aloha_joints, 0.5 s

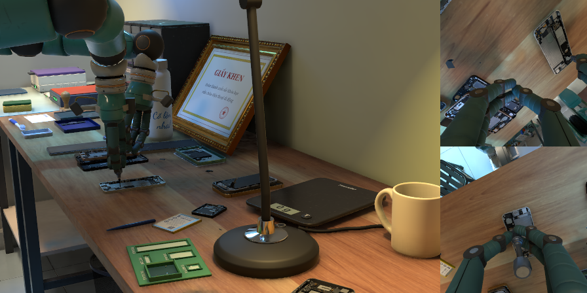R joints 118 52 -94 100 96 -73 1, 507 -88 59, 1 0 -100, 34 94 0, 3, tips 0 -9 145, 12 9 146, -12 13 145. L joints 108 31 -73 51 -78 94 -95, 580 46 55, -29 -12 -95, -70 -65 29, 0, tips 0 6 145, 12 -4 146, -12 -3 146. Torso joints 382. Base. Camera 172 -1256 391, 43 87 -25, 90 -45 -2
[1.879, 0.543, -1.277, 0.885, -1.358, 1.637, -1.662, 0.00, 0.000, 0.006, 0.145, 0.012, -0.004, 0.146, -0.012, -0.003, 0.146, 2.059, 0.911, -1.633, 1.741, 1.678, -1.267, 0.026, 0.02, 0.000, -0.009, 0.145, 0.012, 0.009, 0.146, -0.012, 0.013, 0.145, 0.382, 0.000, 0.000, 0.000]

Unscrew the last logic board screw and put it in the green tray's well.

[1.881, 0.543, -1.277, 0.884, -1.358, 1.638, -1.662, 0.00, 0.000, 0.004, 0.144, 0.012, -0.002, 0.145, -0.012, -0.002, 0.146, 2.070, 0.909, -1.653, 1.739, 1.686, -1.255, 0.027, 0.00, 0.000, 0.011, 0.135, 0.012, -0.001, 0.142, -0.012, -0.009, 0.135, 0.382, 0.000, 0.000, 0.000]
